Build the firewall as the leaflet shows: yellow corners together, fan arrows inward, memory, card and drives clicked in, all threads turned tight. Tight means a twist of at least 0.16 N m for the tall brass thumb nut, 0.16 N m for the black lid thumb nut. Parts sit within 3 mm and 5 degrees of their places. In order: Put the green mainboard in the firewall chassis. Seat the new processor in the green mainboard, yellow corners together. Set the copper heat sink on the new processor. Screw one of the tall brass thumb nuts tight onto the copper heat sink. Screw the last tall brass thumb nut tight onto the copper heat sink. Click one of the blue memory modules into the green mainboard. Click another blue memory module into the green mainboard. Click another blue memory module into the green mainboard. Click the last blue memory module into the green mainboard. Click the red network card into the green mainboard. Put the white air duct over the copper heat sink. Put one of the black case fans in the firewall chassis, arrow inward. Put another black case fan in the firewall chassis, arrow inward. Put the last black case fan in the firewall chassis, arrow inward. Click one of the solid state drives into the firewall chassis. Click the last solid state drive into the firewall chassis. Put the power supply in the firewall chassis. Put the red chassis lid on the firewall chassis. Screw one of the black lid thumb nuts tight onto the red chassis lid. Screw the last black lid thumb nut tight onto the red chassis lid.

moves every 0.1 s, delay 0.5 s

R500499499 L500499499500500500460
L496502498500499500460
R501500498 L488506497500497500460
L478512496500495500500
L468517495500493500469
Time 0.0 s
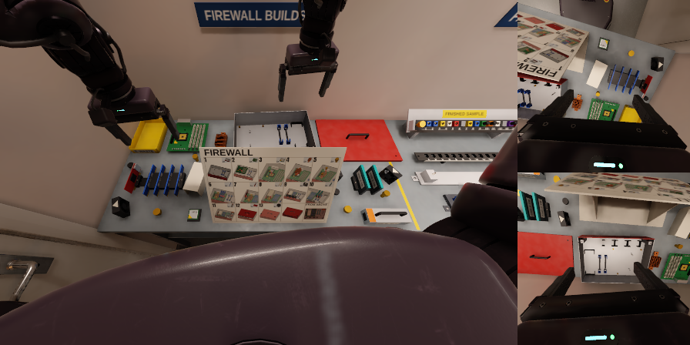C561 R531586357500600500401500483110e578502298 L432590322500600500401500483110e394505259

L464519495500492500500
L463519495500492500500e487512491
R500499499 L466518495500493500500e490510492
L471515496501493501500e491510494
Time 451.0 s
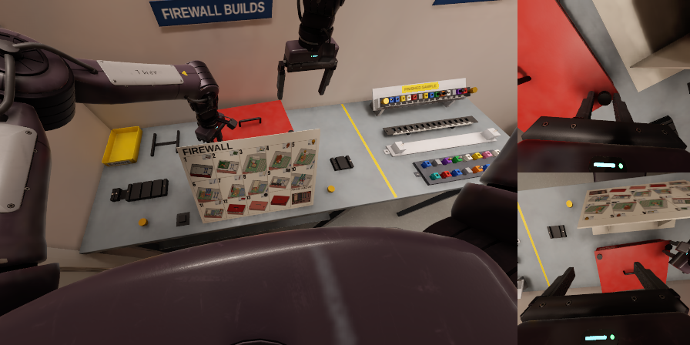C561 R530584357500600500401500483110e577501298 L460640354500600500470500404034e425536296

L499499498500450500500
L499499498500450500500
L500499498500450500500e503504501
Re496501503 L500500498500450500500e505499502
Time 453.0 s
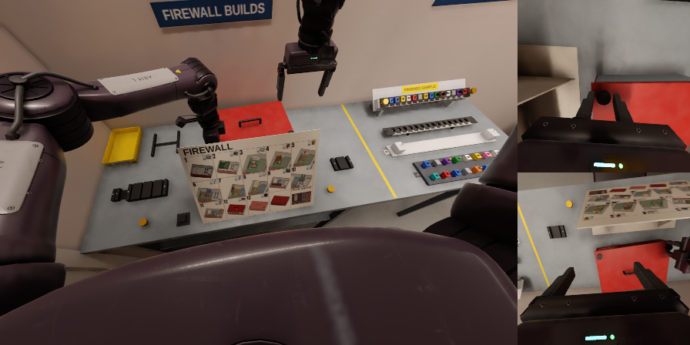C561 R530584357500600500401500483110e577502298 L460641354500600500483500599034e422546296

hold
hold
L500499499500504500500
L500499499500521500500
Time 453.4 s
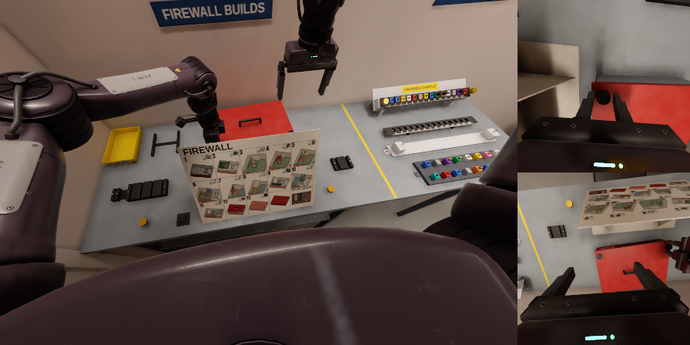C561 R530584357500600500401500483110e577502298 L460641354499600500483500599033e422546296

L500499499500540500500
L500499499500549500500
L500499499500551500500e507486501
L500499499500550500500
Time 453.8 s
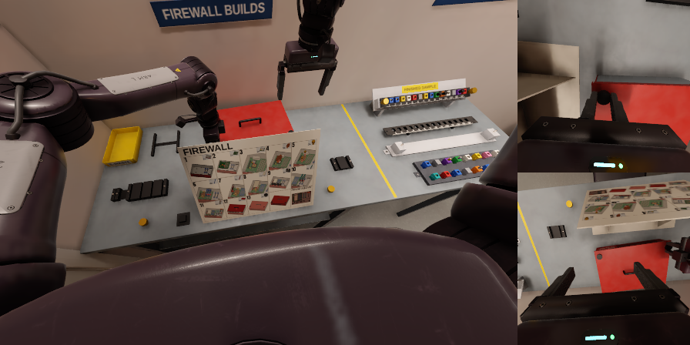C561 R530584357500600500401500483110e577502298 L460641354500600500484500599023e422546296

L500499499500550500500
L500499499500551500500
L500499500500551500500e507494501
L500499500499550500500e506502502
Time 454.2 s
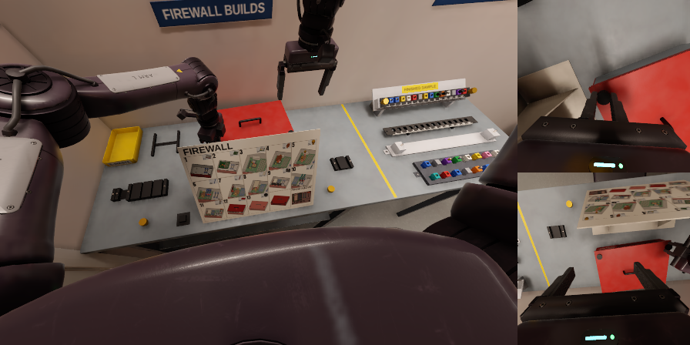C561 R530584357500600500401500483110e577502298 L460641354499600500542500591023e423541296

L500499500499550500500e505504502
L500499500500550500500e504500501
L500499500500550500500e504501501
L501499500500551500500e503503501
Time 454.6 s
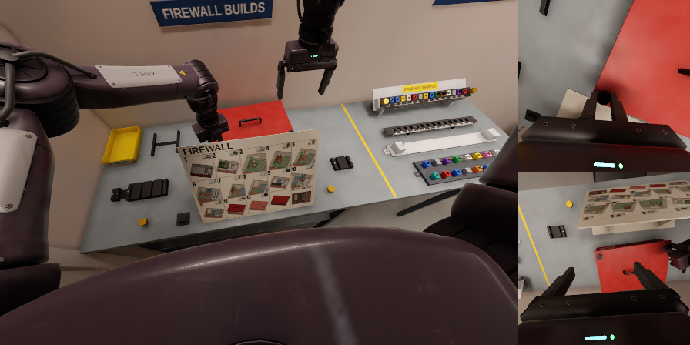C561 R530584357500600500401500483110e577502298 L460641354500600500593500536023e425536296

L501499500500551500500e503502501
L501499500500551500500e503502501
L500499499500551500500e502503501
L500499499500551499500e502503501
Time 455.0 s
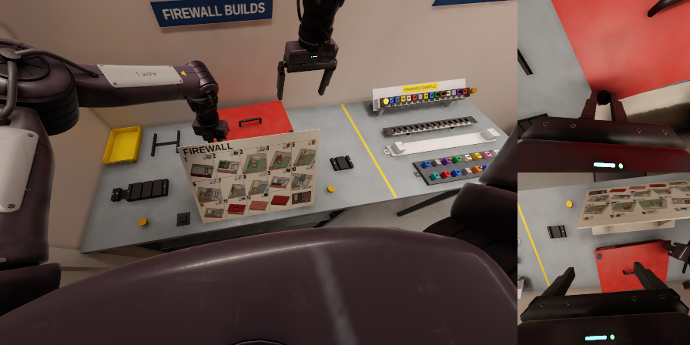C561 R530584357500600500401500483110e577502298 L460641354500600500592500462023e426536296

L499499499500552499500e503501501
L499498499500553500500
L499498499500549500500
L499499500500531500500
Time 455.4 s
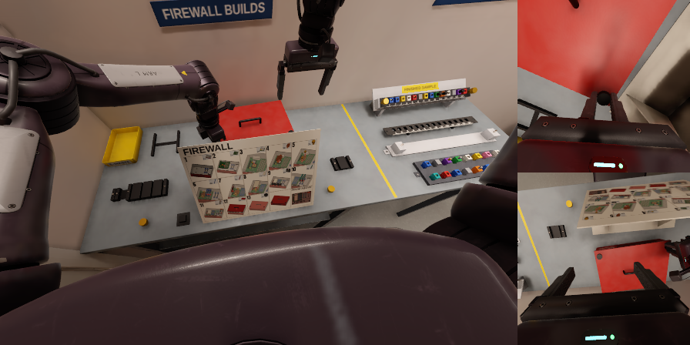C561 R530584357500600500401500483110e577502298 L460641354499600500541500409023e426536296

L499499500501512500500
hold
hold
L500499499500501500511
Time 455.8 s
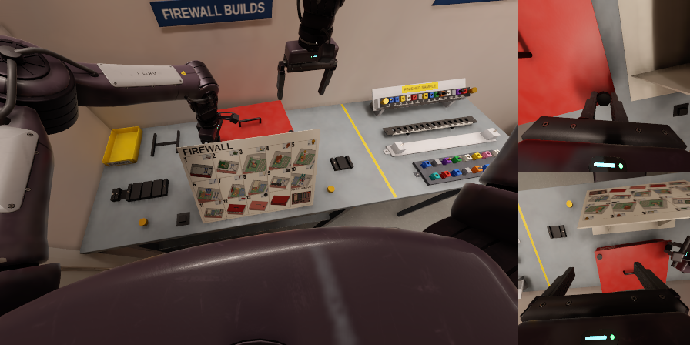C561 R530584357500600500401500483110e577502298 L460641354500600499468499405024e427534296

hold
hold
hold
hold
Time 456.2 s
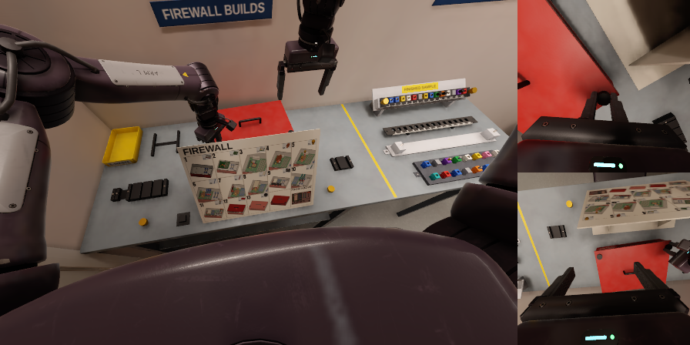C561 R530584357500600500401500483110e577502298 L460641354500600500451499413023e428533296

L499499498
L499497498
L499490498
L499480499500499500526
L498468500
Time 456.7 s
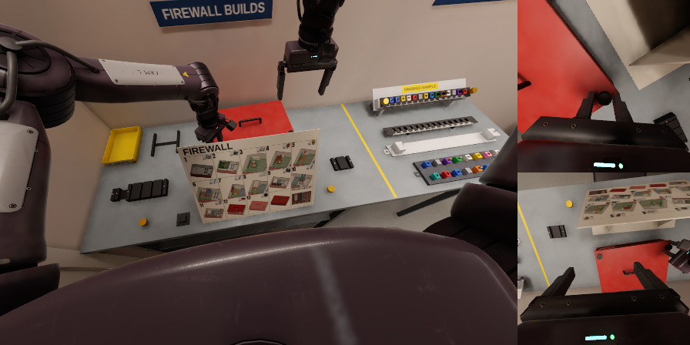C561 R530584357500600500401500483110e577502298 L460641354500600500450499413034e428533296

L496460500
L492458502
L488458505
L487462506
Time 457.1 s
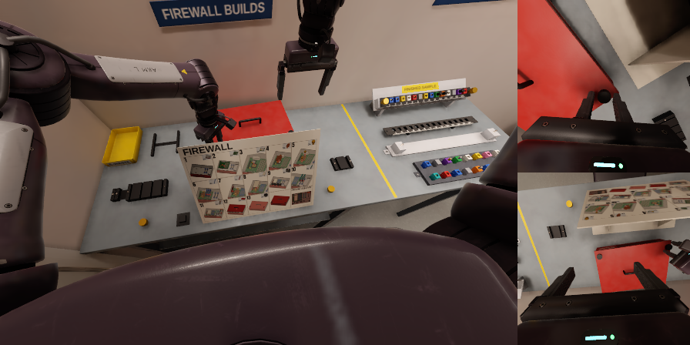C561 R530584357500600500401500483110e577502298 L460636354499600500450499413034e427530295

L488469504
L492479502
L495486501
L498493500
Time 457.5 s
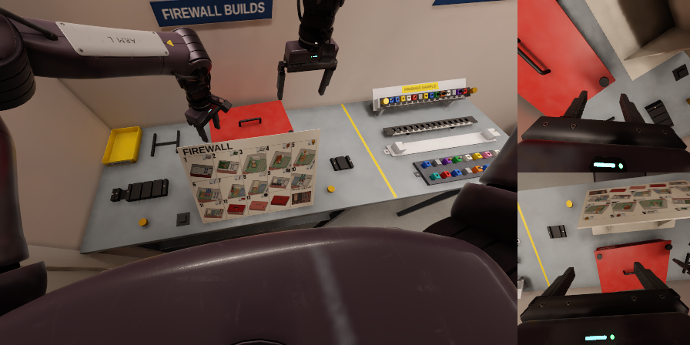C561 R530584357500600500401500483110e577502298 L457619356500600500451500413060e426520292

hold
hold
L499500498
hold
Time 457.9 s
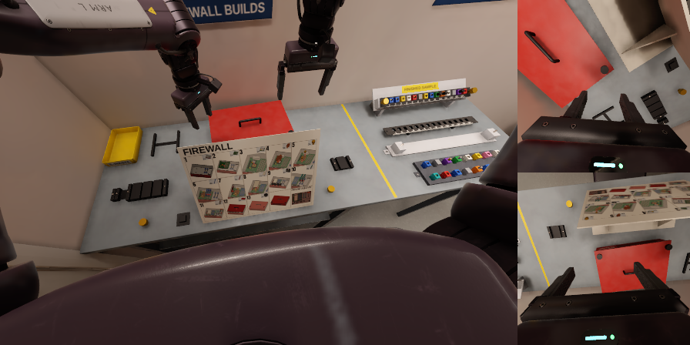C561 R530584357500600500401500483110e577502298 L453609358500600500451499413060e426516289

L499500498
L498500497
hold
hold
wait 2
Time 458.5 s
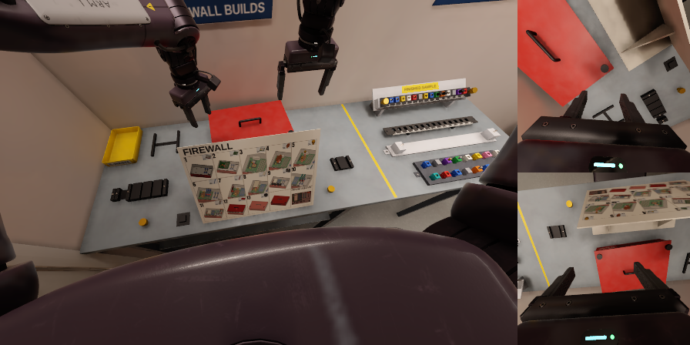C561 R530584357500600500401500483110e577502298 L453608358499600500451499413060e426515289

hold
hold
hold
hold
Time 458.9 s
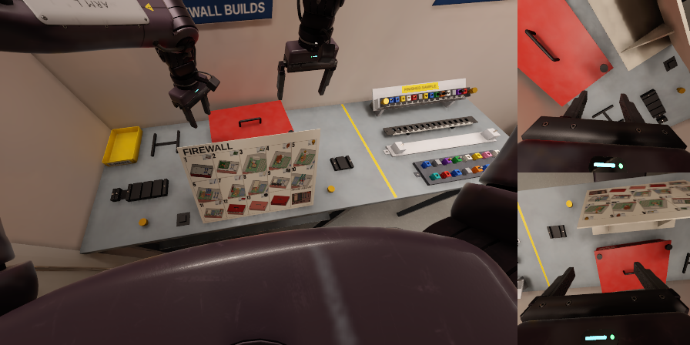C561 R530584357500600500401500483110e577502298 L453608358500600500451499413060e425515289

hold
hold
hold
hold
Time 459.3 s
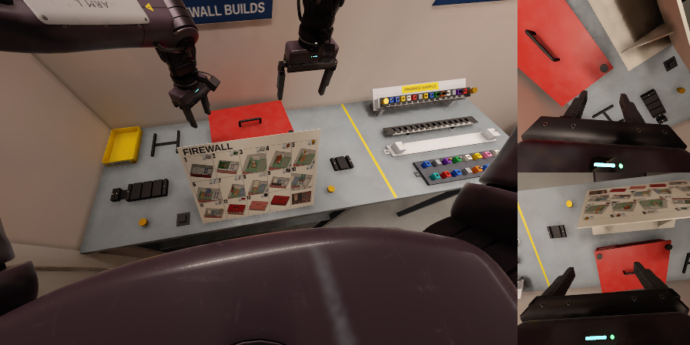C561 R530584357500600500401500483110e577502298 L453608358500600500451499413060e425515289

hold
hold
hold
hold
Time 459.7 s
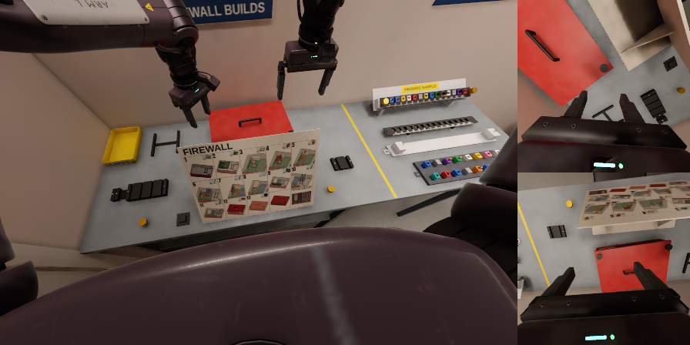C561 R530584357500600500401500483110e577502298 L453608358500600500451499413060e425515289

done
